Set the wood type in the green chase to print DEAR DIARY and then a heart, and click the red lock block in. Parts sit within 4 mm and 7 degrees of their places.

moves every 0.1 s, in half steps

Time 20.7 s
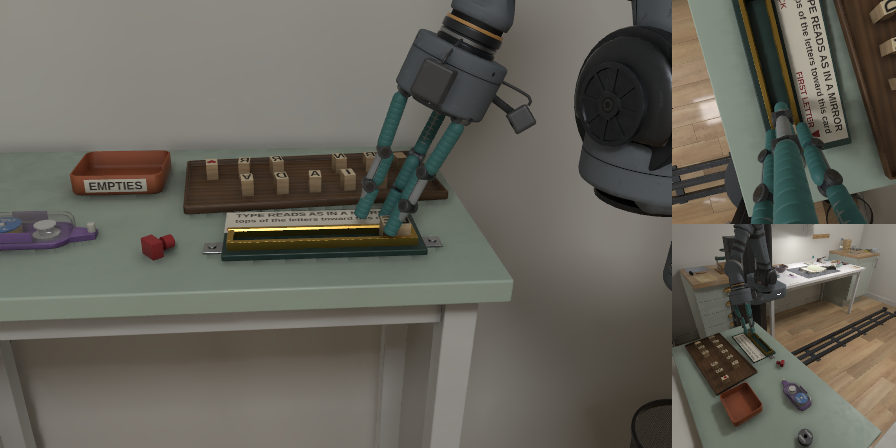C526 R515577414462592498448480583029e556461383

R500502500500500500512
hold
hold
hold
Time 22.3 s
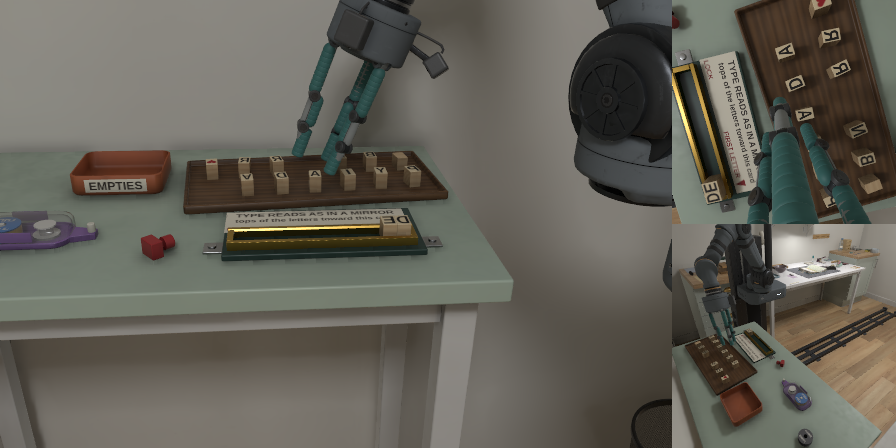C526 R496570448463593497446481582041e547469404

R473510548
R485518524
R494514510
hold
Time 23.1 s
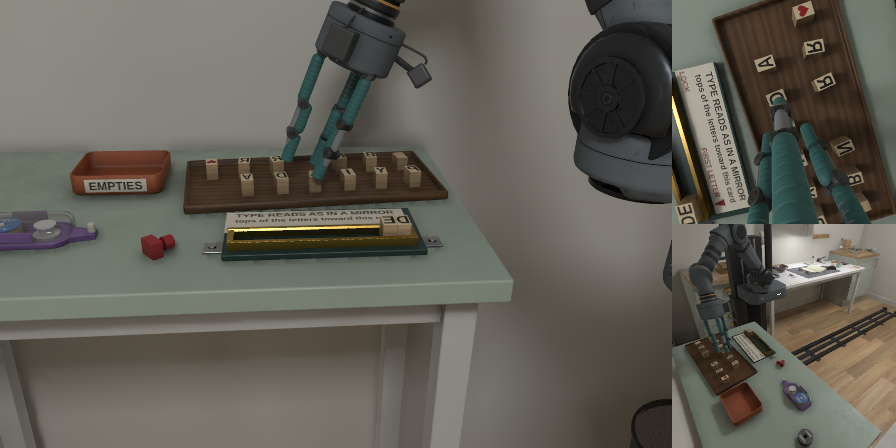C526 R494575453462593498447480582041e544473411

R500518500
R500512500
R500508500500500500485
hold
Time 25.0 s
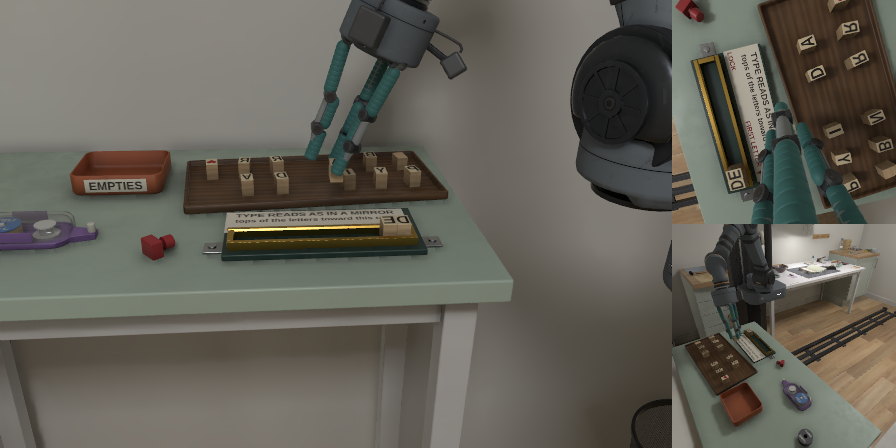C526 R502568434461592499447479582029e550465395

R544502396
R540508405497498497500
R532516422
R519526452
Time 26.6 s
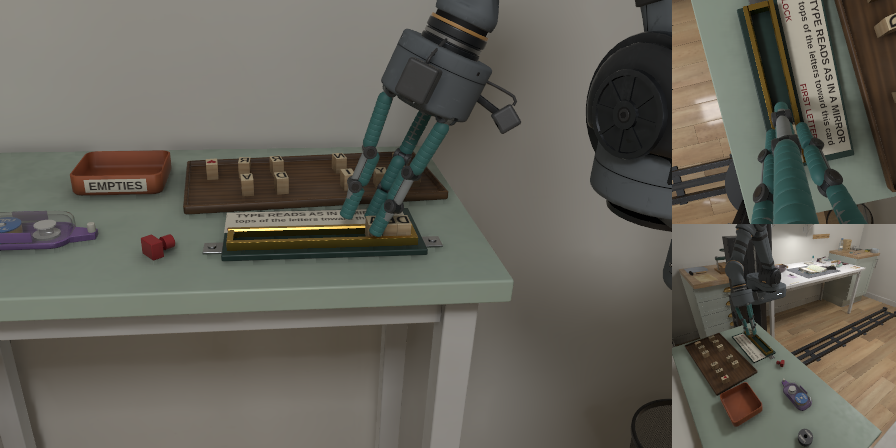C526 R511577414462592497446480582029e554463382

hold
R500500500
hold
R500500500500500500512
hold
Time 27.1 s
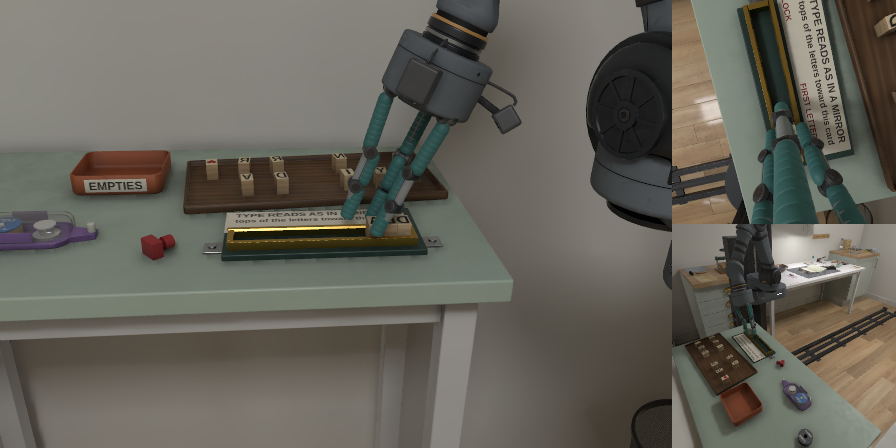C526 R512577414462592497446480582030e554463382

hold
hold
hold
hold
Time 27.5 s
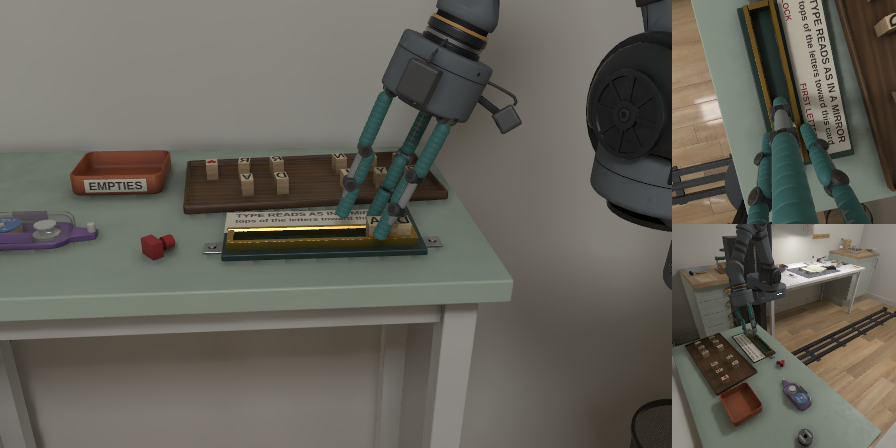C526 R512577414462592497446480582041e554463382

R499480502
R494462510
R480466536500496500500
R461480567500492500500
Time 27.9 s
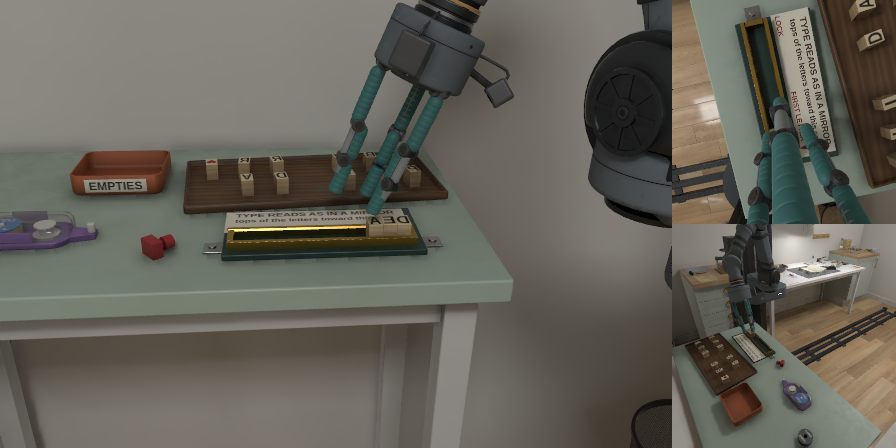C526 R508570419462592497445480581041e554462381

R448494589500490498500
R442500599500490500500
R440500599500490502500
R441500601500490502500
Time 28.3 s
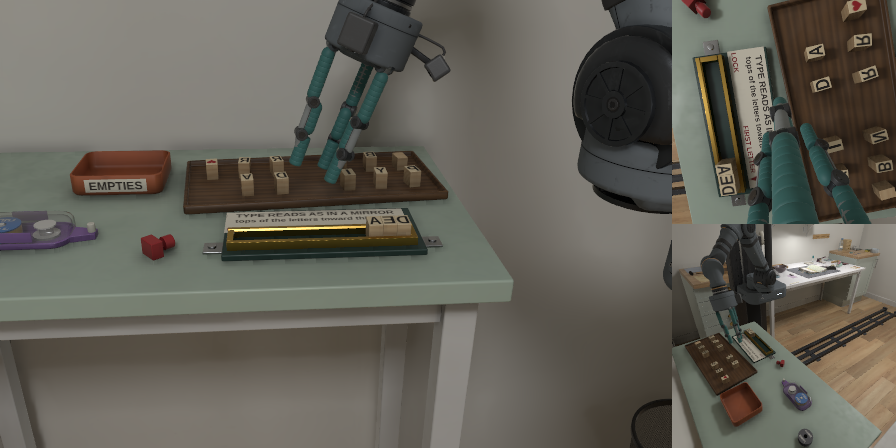C526 R496570440464593493438481576041e547468399

R439500602500488502500
R439500602503488503500
R445502592503490503500
R454502580501492504500
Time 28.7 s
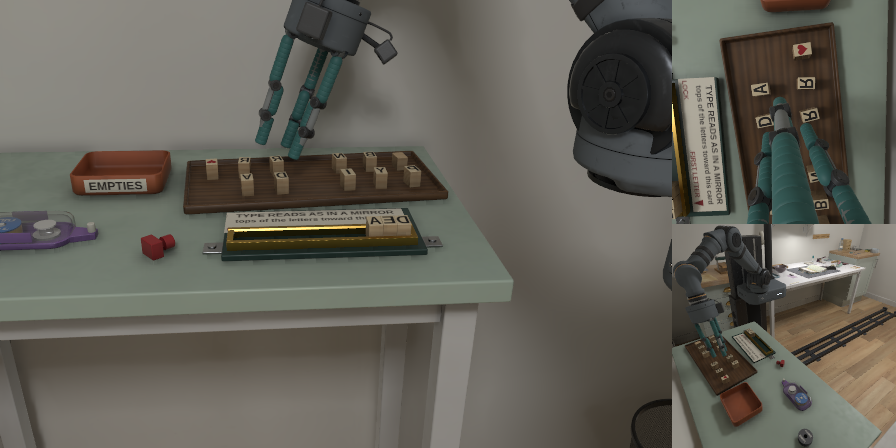C526 R483570461465593490432482571041e539480419

R468512555
R481520532503498503500
R490514511
hold
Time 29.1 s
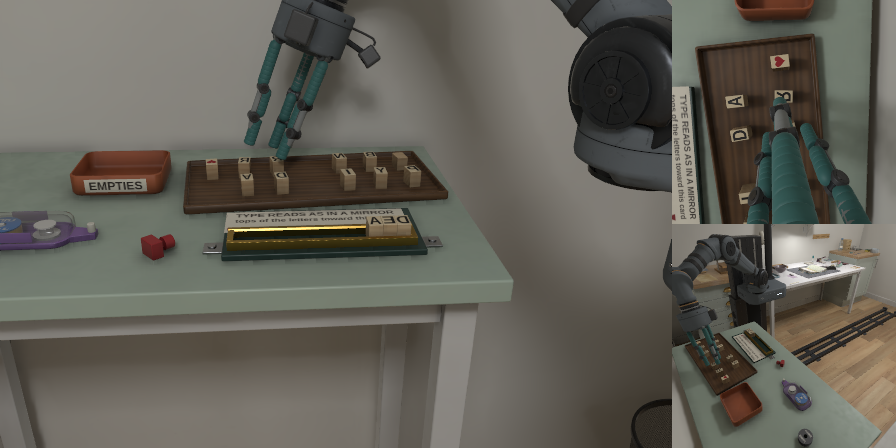C526 R479573467464593490431480569041e536486427

hold
hold
R500508500
R500514500
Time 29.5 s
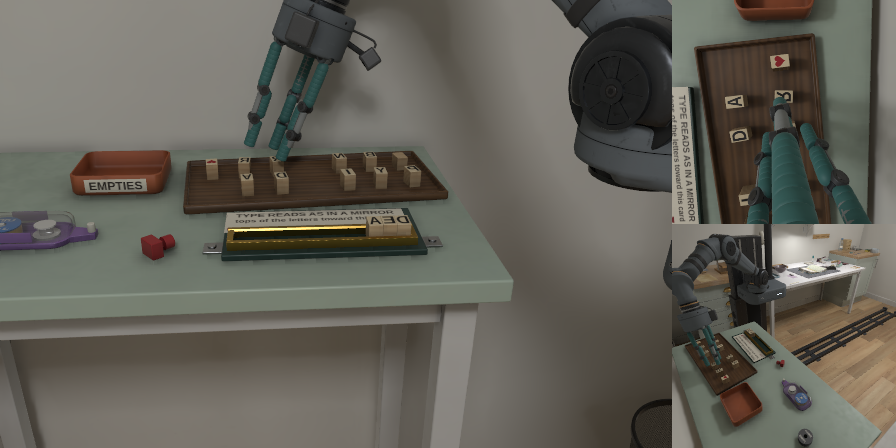C526 R479574467463593490431480569041e536486427

R500518502
R500516502
R500512500500500498500
R500508500500500498485
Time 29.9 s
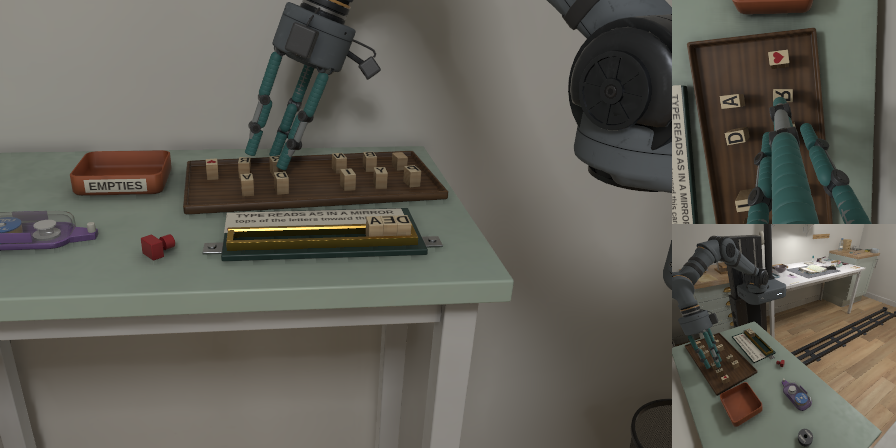C526 R480577467464593490431480569041e535488427

R500506500
hold
hold
hold
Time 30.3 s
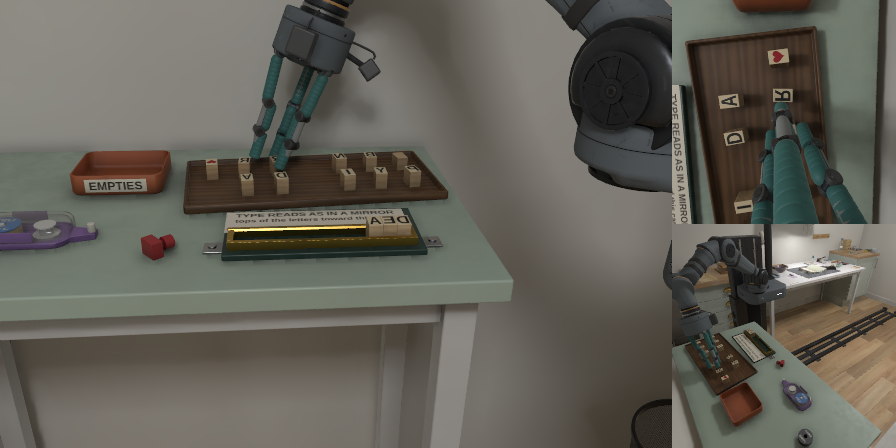C526 R480578467464593490431481570029e535488428

hold
R500500500500500500496
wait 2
R500484500
R501466498
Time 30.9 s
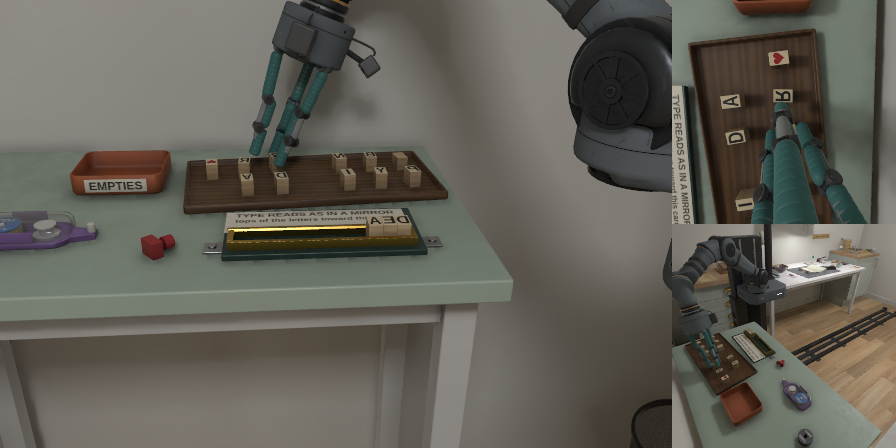C526 R479575467464593490431480570029e535488427

R510452481500502500500
R519452460500506500500
R531468433500508500500
R542490411500508498500
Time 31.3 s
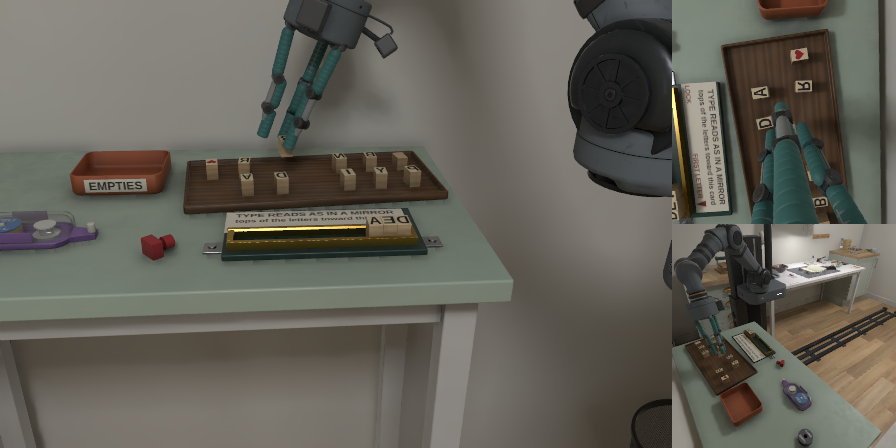C526 R485567456463592493435479573029e539478417

R546500404498508499500
R547502406498508499500e526462413
R547502406497510497500
R546500402499510496500
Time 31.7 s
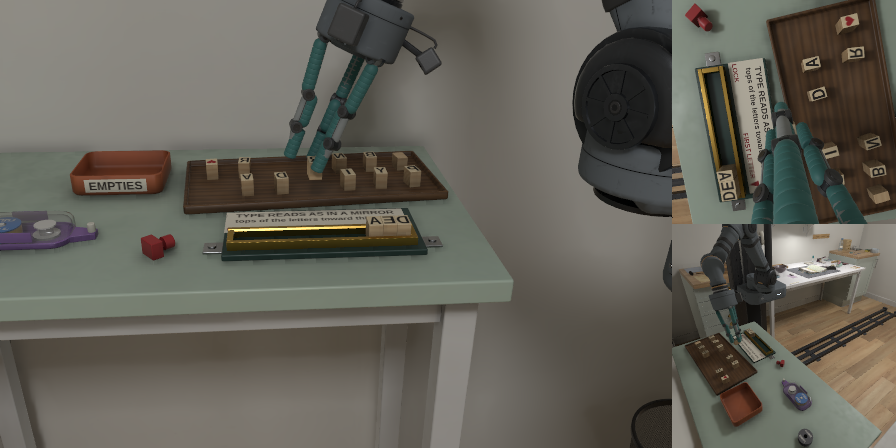C526 R495568436462592495440480578029e546468398

R546500404500508498500
R545504408498508499500
R540510420498508499500
R531518435498506499500
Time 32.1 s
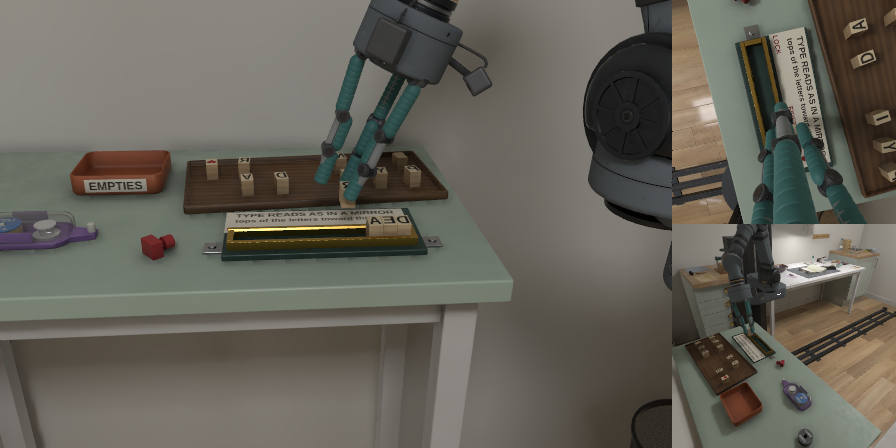C526 R505569417462592498446479581029e553462380

R517526461
R506528484500500498500
R501518498500500498500
hold
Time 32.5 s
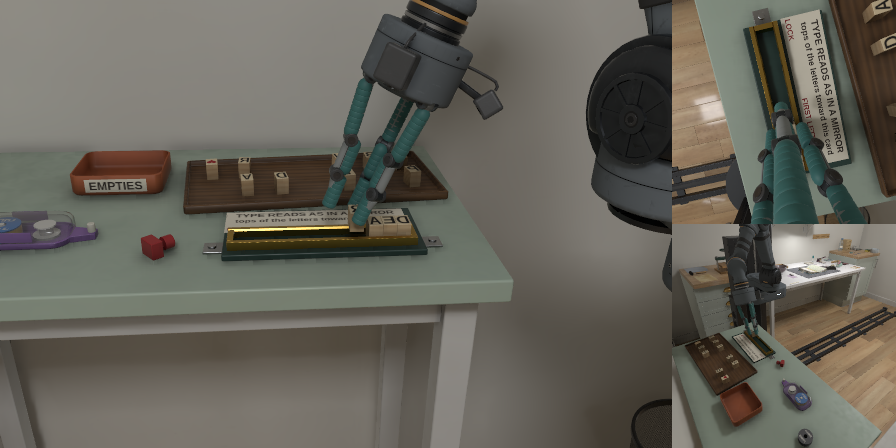C526 R506573414463593498446480582029e553463379

hold
R502504501
R504510501
R504514501500498498500
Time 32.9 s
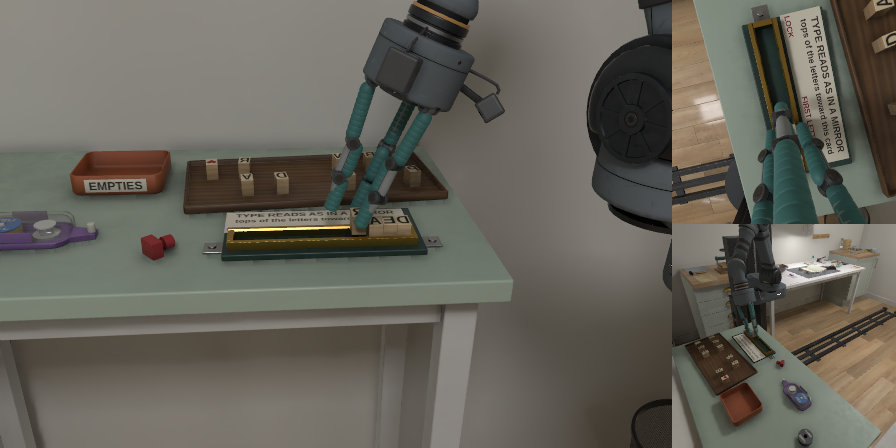C526 R507575414463593498446480582029e553463379

R504514499
R502512501500500500500
R504508501
R502504500
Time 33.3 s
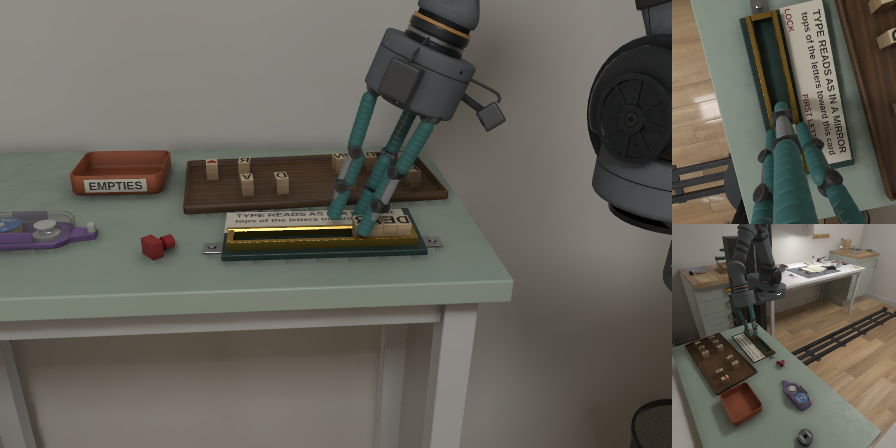C526 R508577414463593497445481582029e552464381

hold
hold
hold
R500500500500500500512
hold
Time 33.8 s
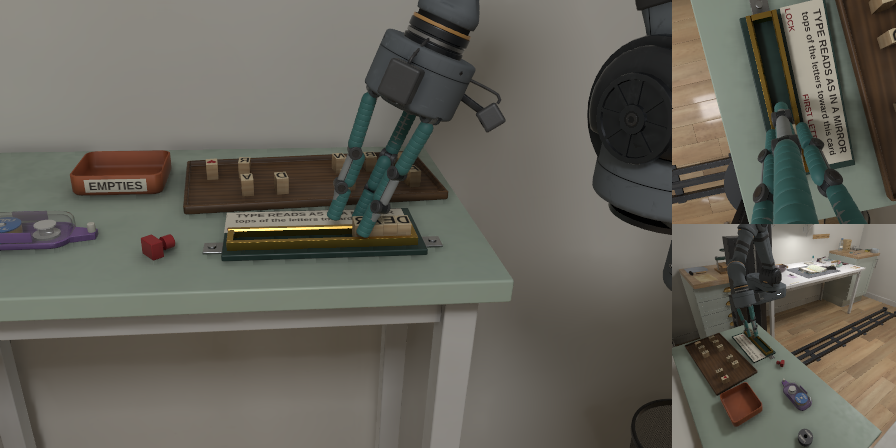C526 R508577414463593497445481582030e552464381

hold
hold
hold
hold
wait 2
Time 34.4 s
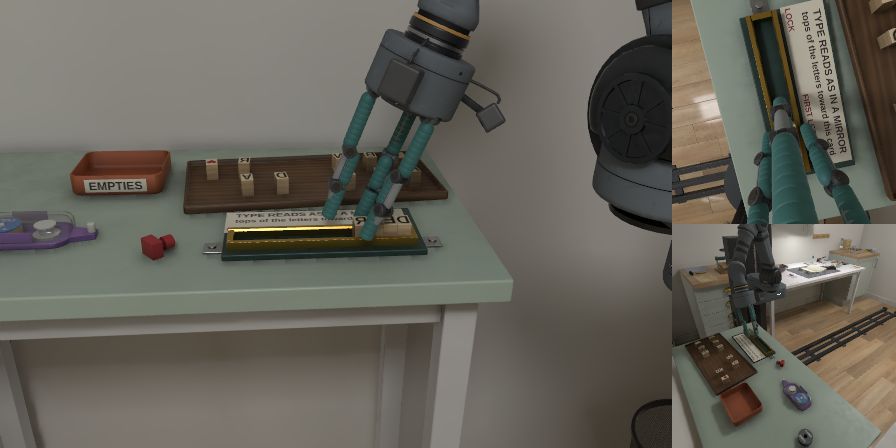C526 R508577414463593497445481582041e552464381

R502484500
R503468505
R510466531500498500500
R515474558500494500500
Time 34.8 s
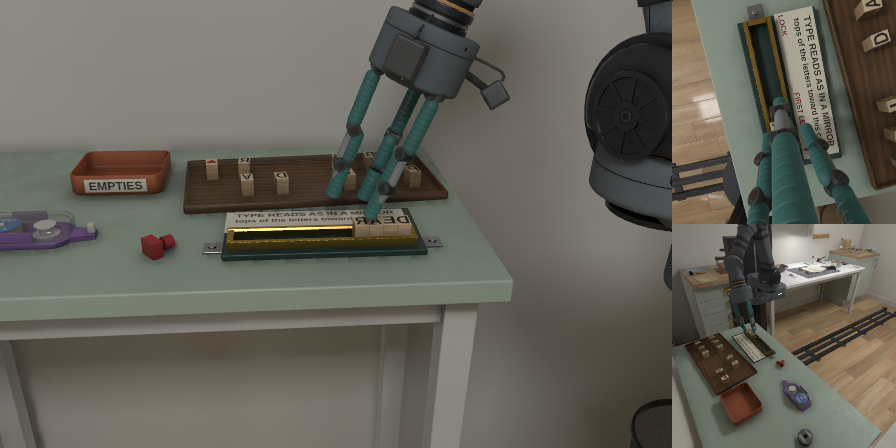C526 R509571418463593497444480581041e554462380

R521488583498494500500
R526496597498492500500
R529500600500492500500
R530500602500492502500
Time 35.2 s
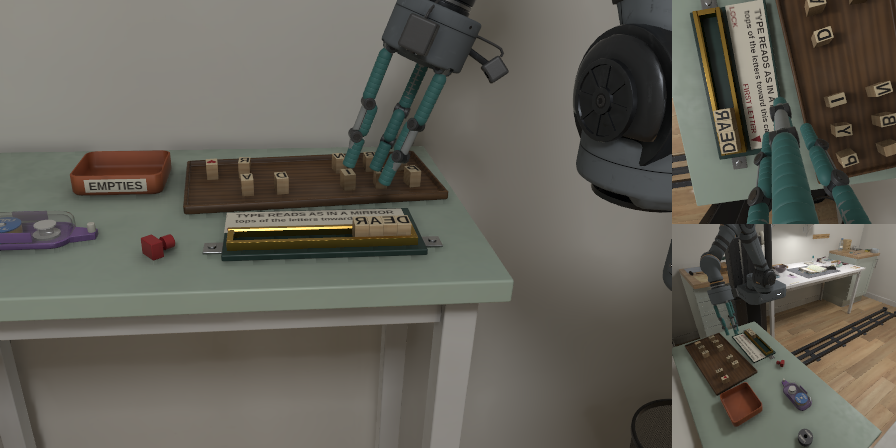C526 R515570439464593494440481578041e555465396

R529500600500492502500
R529500600502494501500
R529500598502494501500
R528500596500492502500
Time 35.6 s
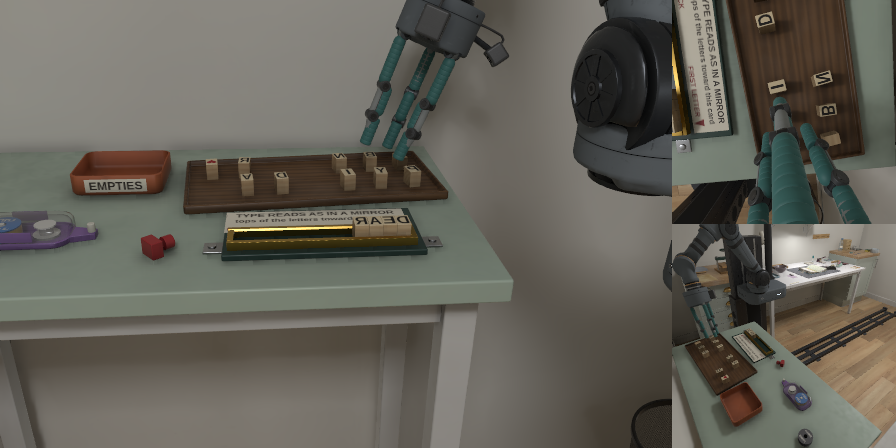C526 R521570461464593492435481574041e557470415

R524502589500494502500
R520504573502496501500
R512512547
R506518523
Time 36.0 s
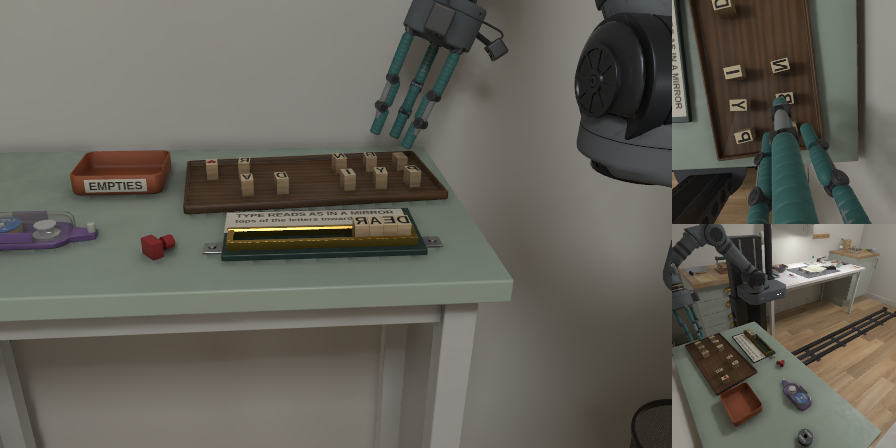C526 R524571474464593491433481572041e560476429

R502514508
R500504502500500500500
hold
hold
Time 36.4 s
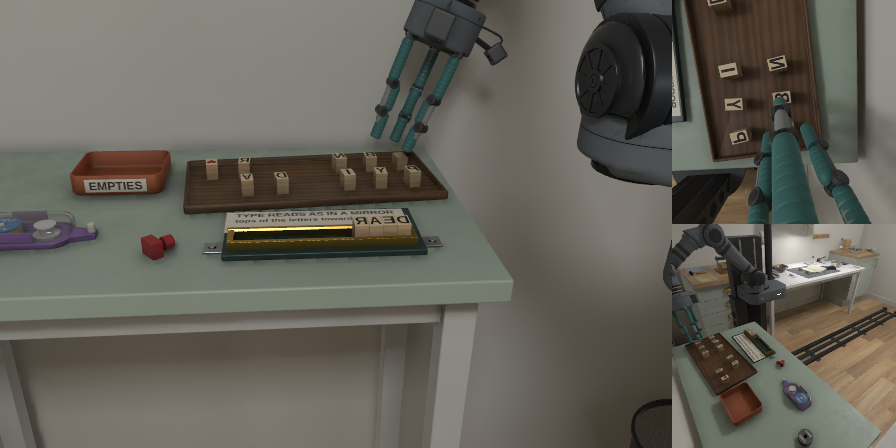C526 R525573475464593491433481571041e560477430

R500508500
R502516500502500500500
R502518500
R501518498
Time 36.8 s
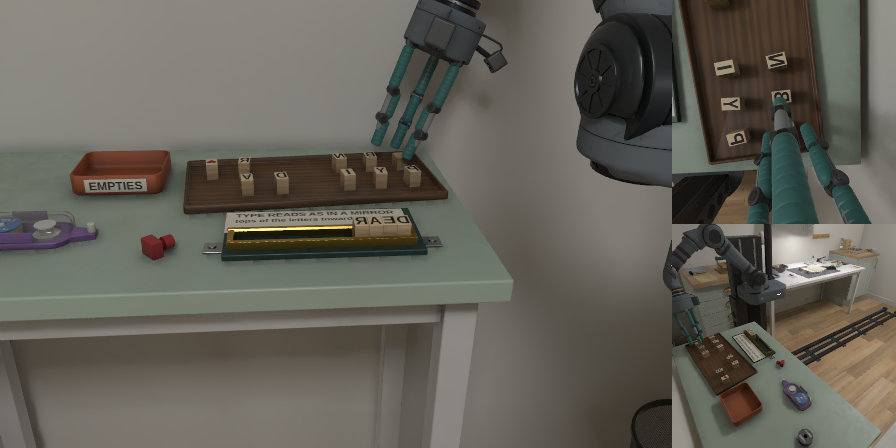C526 R525576475464593491433480571041e560478431

R500514500
R500508500500500500485
R500504500
R500504500
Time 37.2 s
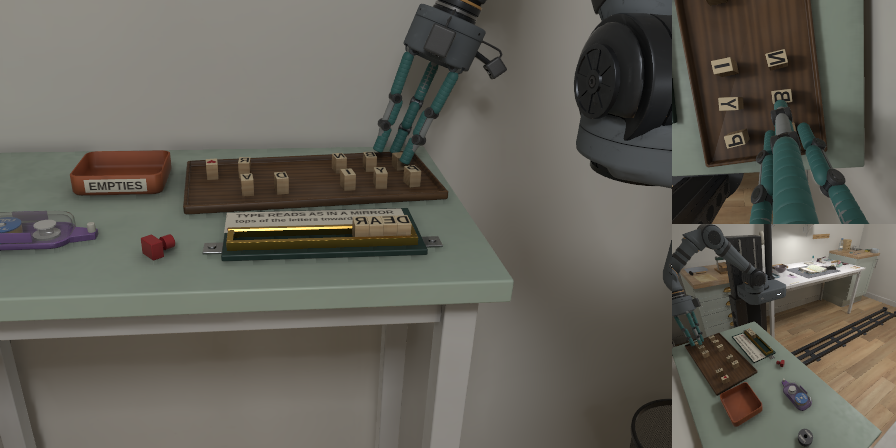C526 R525578475464593491433480571033e560479431

hold
hold
hold
R500484500500500500496
R499464496
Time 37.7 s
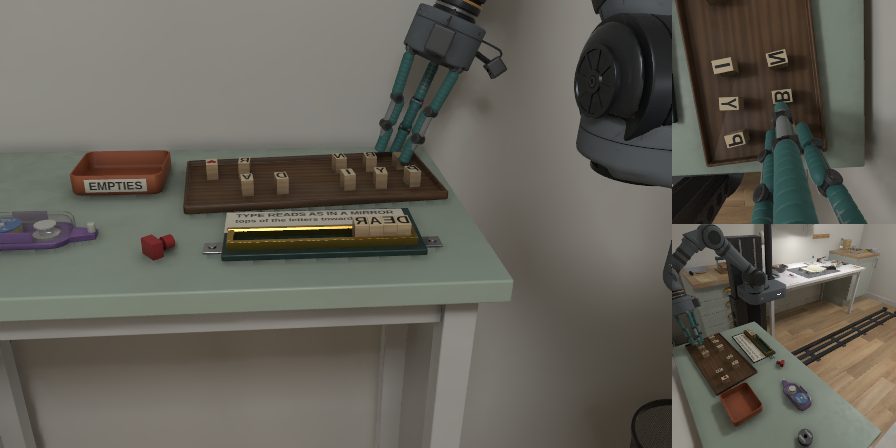C526 R525577475464593491433480571029e560478431

R492452475500502500500
R481452449500504498500
R468470421500506498500
R461490402500508500500
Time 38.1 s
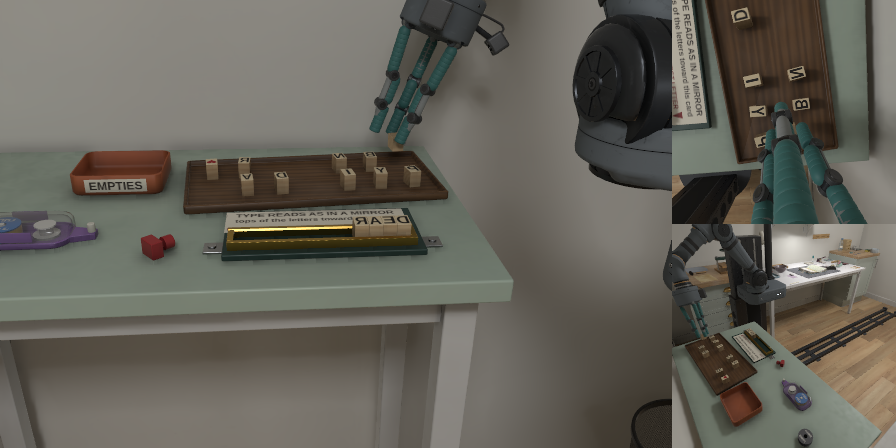C526 R521568465464593493435480573029e558471419

R459500395498508500500
R461500394498508499500
R462500396498508499500
R462500396498508499500
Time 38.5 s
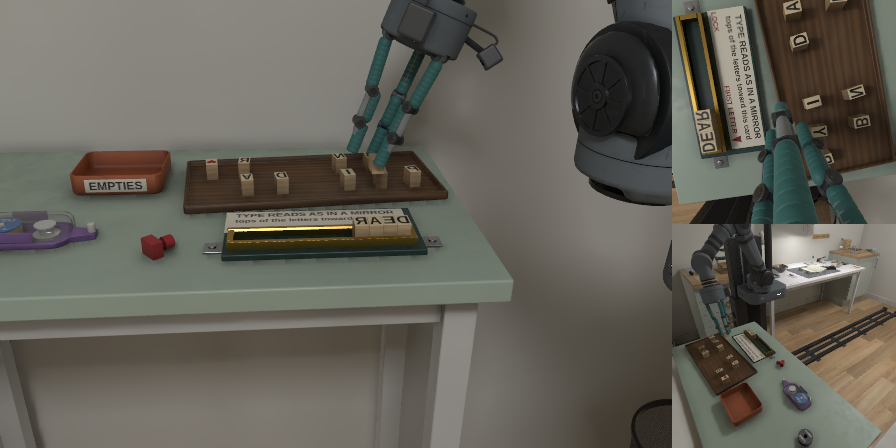C526 R513568441463593495440480578029e555465399

R462500396500508498500
R460502399500508500500
R465508410498506500500
R473514426498504500500
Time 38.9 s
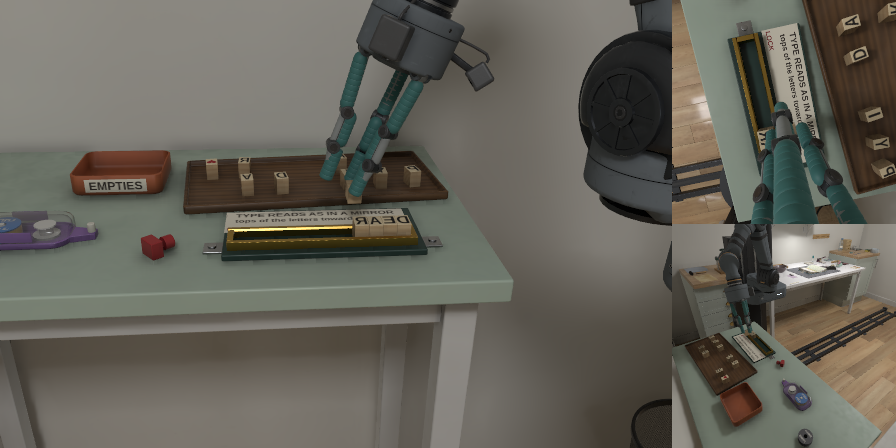C526 R505569419463593498445480581029e553462381

R483522455
R493528479
R499520496500500500500
hold
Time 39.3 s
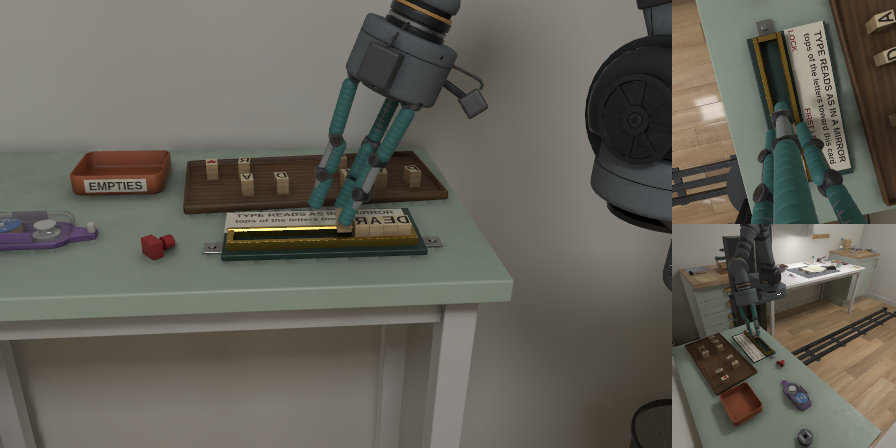C526 R502573413463593498446480582029e551463379

hold
hold
R500504500499498502500
R500508502498498507500
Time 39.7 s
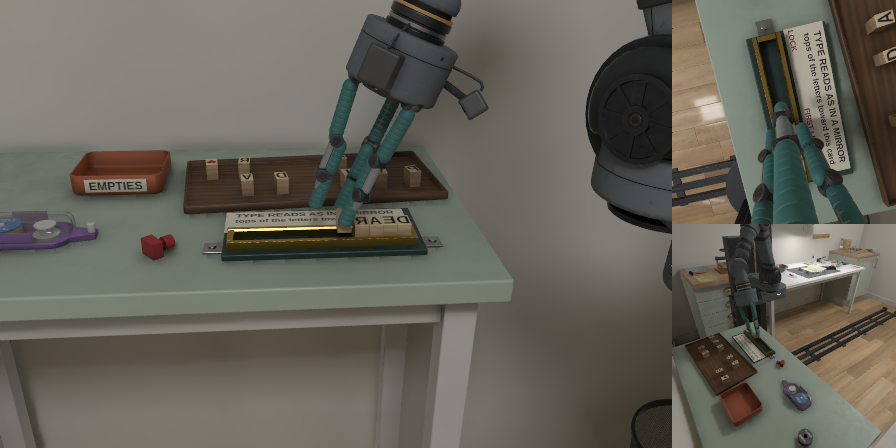C526 R503574413462593497446480581029e551463380

R502510501498498507500
R502512501
R502512500
R502510500
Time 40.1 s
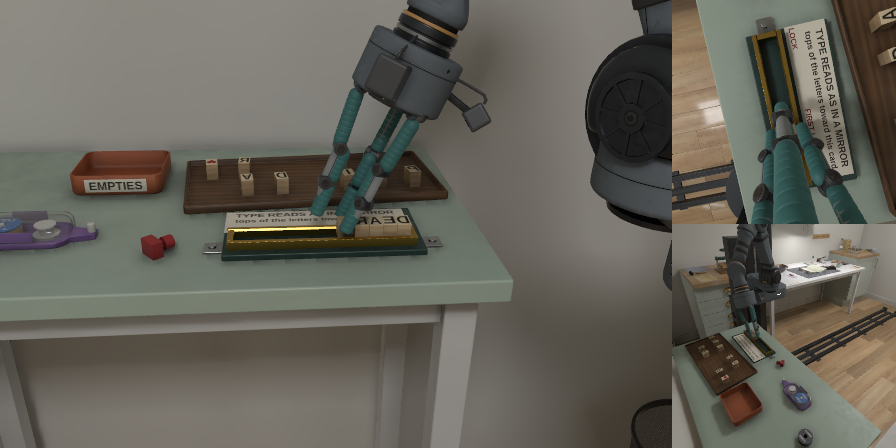C526 R503576413460591496445480581029e551464383

hold
hold
hold
R500500500500500502512
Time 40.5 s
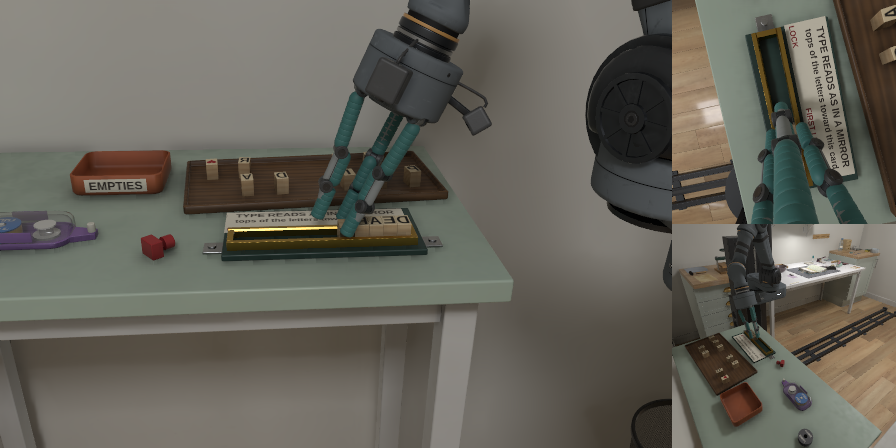C526 R503577413460591496445479581029e551464383

hold
R502500500500500500500
hold
hold
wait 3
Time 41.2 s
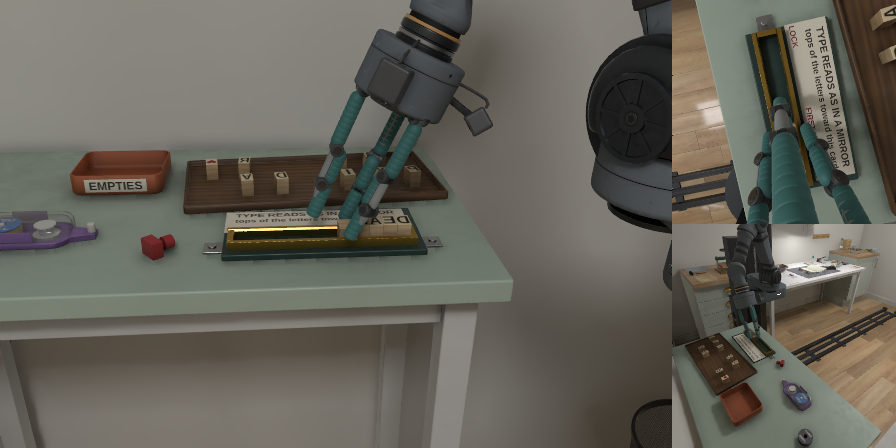C526 R503577413459591496446479581041e551464383

R499484502
R496468507
R485466531500496498500
R471476557500494498500
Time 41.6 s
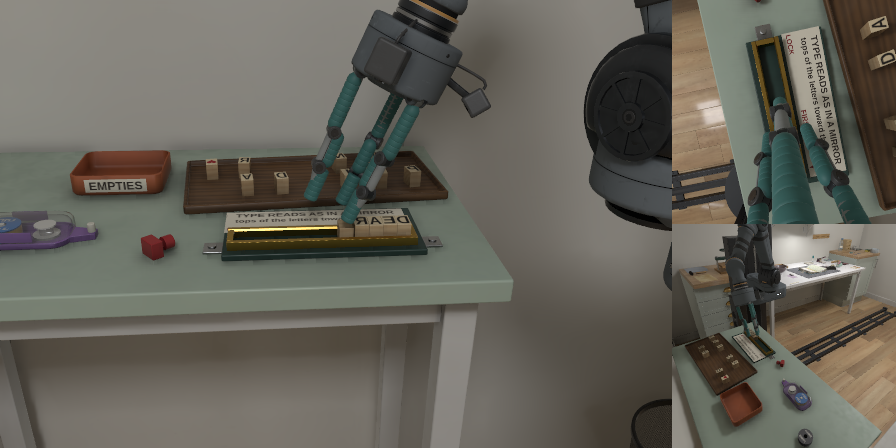C526 R502571416460591496445479581041e552463382

R456490581500492498500
R449498591501490498500
R447500594502490500500
R449500591502492500500
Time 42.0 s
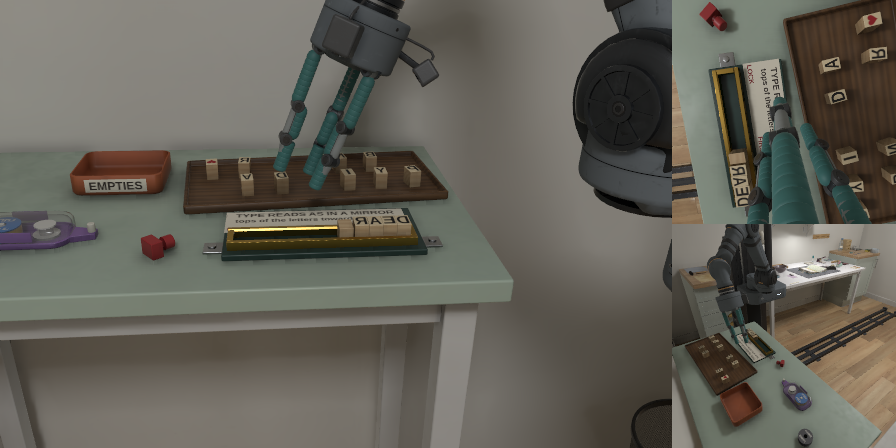C526 R491570435462592493439481577041e544469398

R455502583502492500500
R462504569502492501500
R474512546
R485518524500498502500
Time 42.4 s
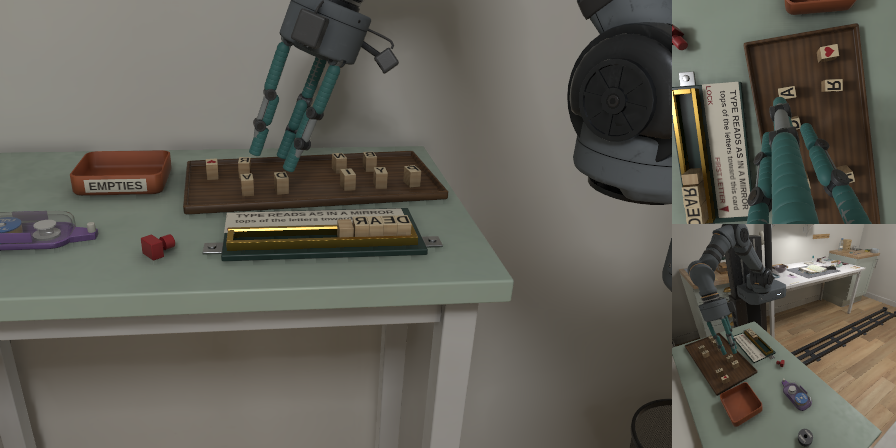C526 R483571449464593492434481573041e538476411

R494514508
hold
R500500500
hold
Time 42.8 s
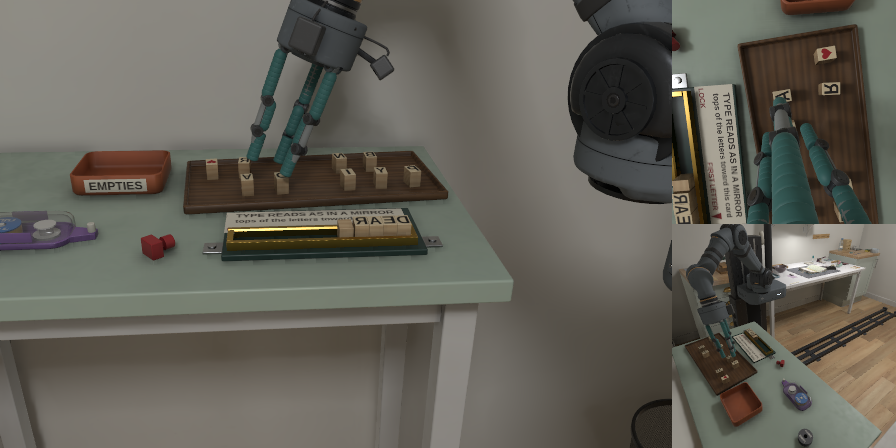C526 R482573451464593491434481573041e538478413

hold
R500508500
R500514500
R500518500502500500500
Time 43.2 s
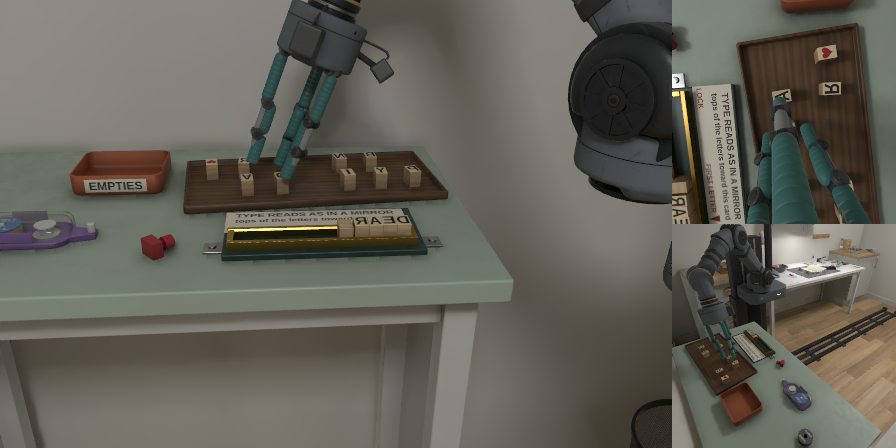C526 R482575451463593491434481573041e537478414

R500516500
R500512500
R500508500500502500485
R500506500
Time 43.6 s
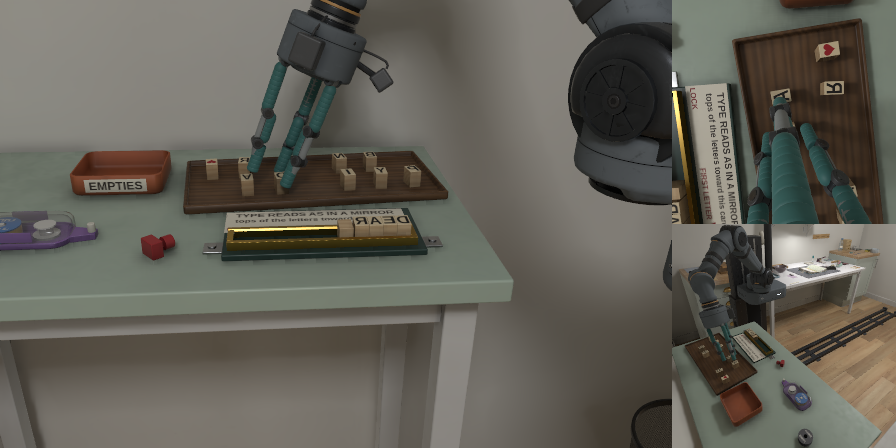C526 R482577451463593492435480573040e537479414

R500504500
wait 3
R500500500500500500496
hold
hold
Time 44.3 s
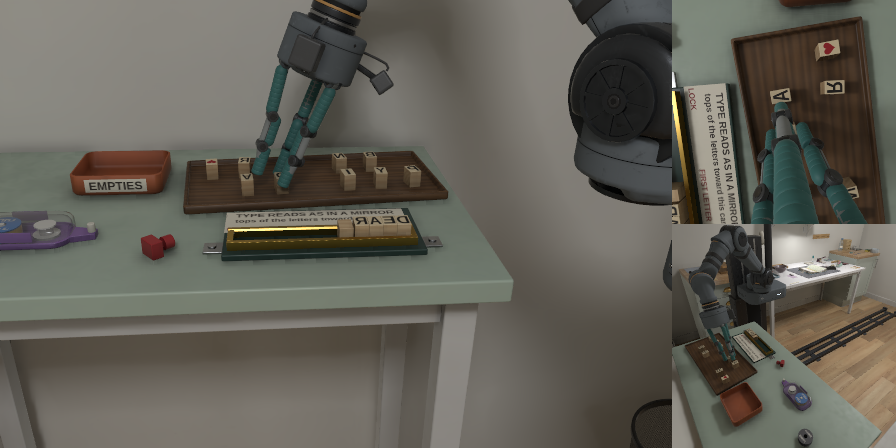C526 R482578451463593493435480573029e537479414

R500482500
R501462496
R510452475500502500500
R520454450500504500500
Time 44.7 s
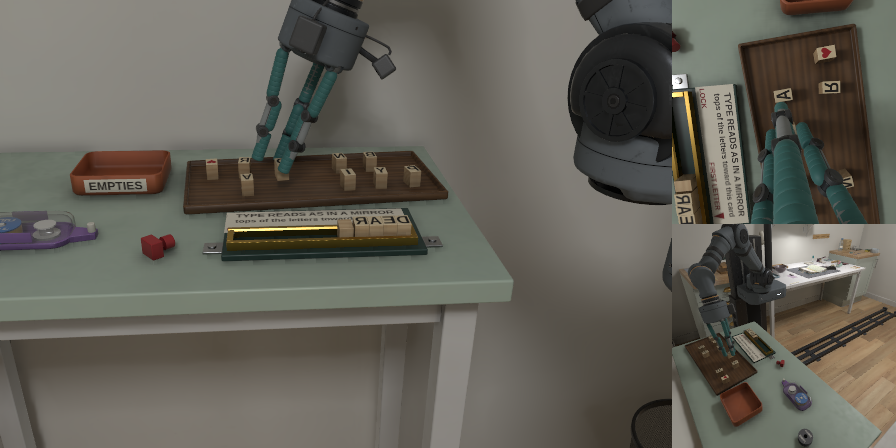C526 R483571449463593493435480574029e539475410

R530470422500508498500
R540490404498510499500
R542502397498512499500
R542504397498512499500
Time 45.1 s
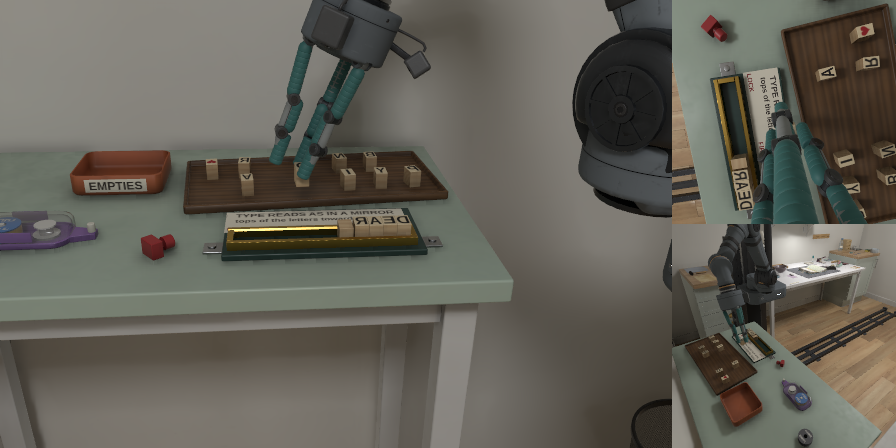C526 R491568430462592496442479579029e546466392

R538508406499510496500
R531516424499508496500
R517526454498504499500
R508530482
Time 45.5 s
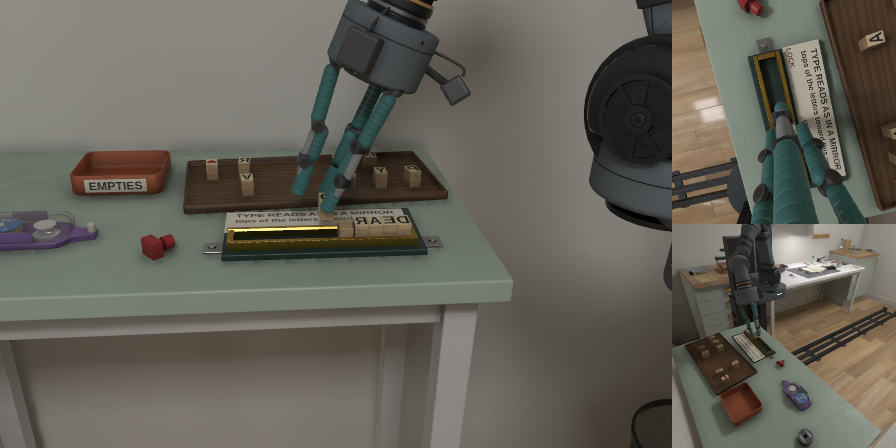C526 R498571413462593498446480582029e550463379

R503520497
hold
hold
hold
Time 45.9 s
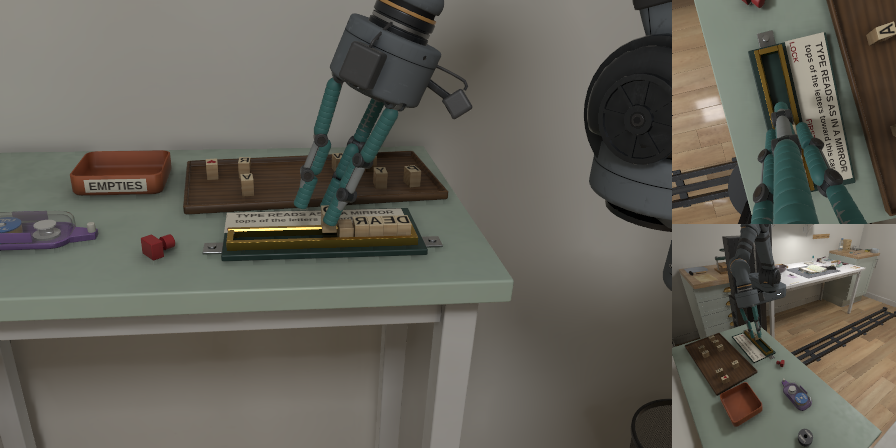C526 R498573413463593497446481582029e549463380

R500506500
R502510500500498500500e496506499
R504512499
R504512499
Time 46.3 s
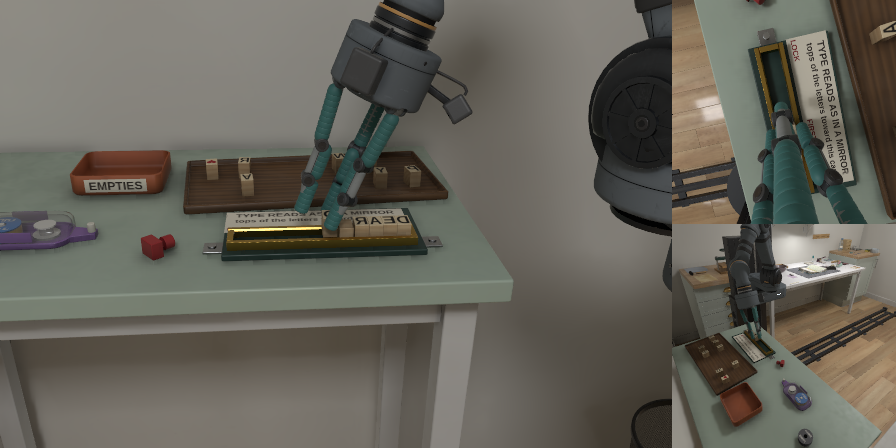C526 R499575413463593497445481582029e548464381

R502512501
R502510501
R502506500
hold
